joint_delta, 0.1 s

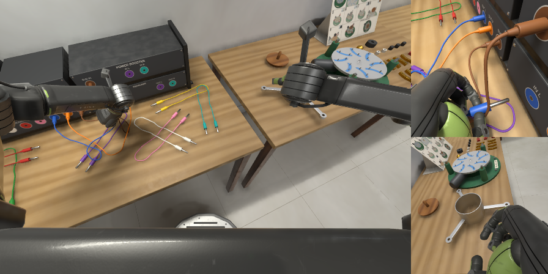R joints 80 53 -86 125 -147 100 -12, 523 -242 269, 71 23 -67, 17 -97 -17, 14, tips 17 27 106, 17 68 108, 6 44 74, -10 40 66, -22 39 59. L joints 83 40 -119 80 -124 77 2, 558 382 59, 51 7 -86, 41 -90 17, 0, tips 17 -36 105, 19 -57 107, 6 -46 62, -10 -44 56, -22 -42 51. Torso joints 446. Base. Head 0 58. Camera 92 0 640, 52 0 -85, 0 -100 0

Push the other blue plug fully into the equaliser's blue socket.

R500500500501500500500501t500500500i500500500m500500500r500500500l500500499 L492492504471500481485500t506471477i507527477m500500500r500500500l500500500 B500500500
